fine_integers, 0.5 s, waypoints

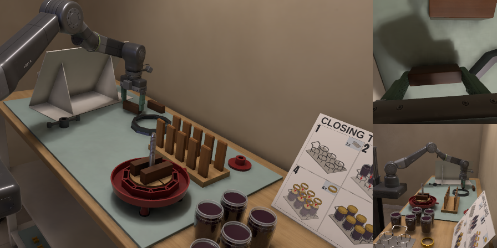R 745 238 49, 0 0 -100, 22 -97 0, 91. Base. Camera -44 -929 600, 63 66 -40, 75 -66 10
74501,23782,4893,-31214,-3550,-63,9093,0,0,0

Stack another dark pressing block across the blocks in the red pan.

73660,22070,12794,-31253,-3279,-56,8093,-19,1,0
